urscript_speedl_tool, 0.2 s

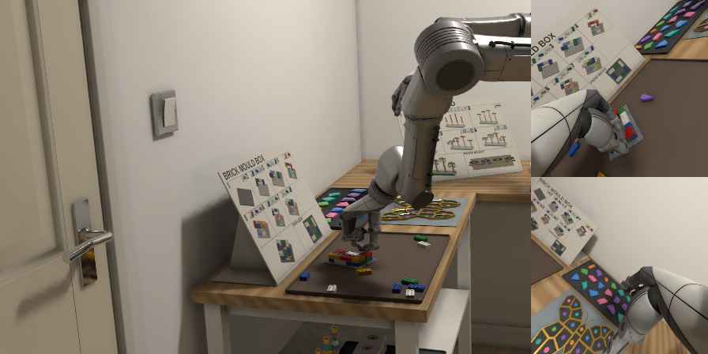R 427 231 2014, 0 100 0, -97 0 23, 104, tips 9 -10 133, 25 112 135, 7 113 135, -11 113 131. L 195 493 1554, 0 100 0, 76 0 -65, 0, tips 19 -45 123, 19 -59 125, 7 -47 80, -10 -43 71. Camera 528, -1 19 98, 100 6 0

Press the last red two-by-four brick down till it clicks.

speedl(in_tool([0.000, 0.000, 0.000, 0.00, 0.00, 0.00]), a=5) # right
rq_move(0) # right
set_thumb([0.000, 0.000, 0.000]) # right
set_index([0.000, 0.000, 0.000]) # right
set_middle([0.000, 0.000, 0.000]) # right
set_ring([0.000, 0.000, 0.000]) # right
speedl(in_tool([0.003, 0.002, 0.047, 0.00, 0.00, 0.00]), a=5) # left
rq_move(255) # left
set_thumb([0.004, -0.049, -0.024]) # left
set_index([0.005, 0.042, -0.029]) # left
set_middle([0.000, 0.001, -0.011]) # left
set_ring([0.000, -0.005, -0.011]) # left
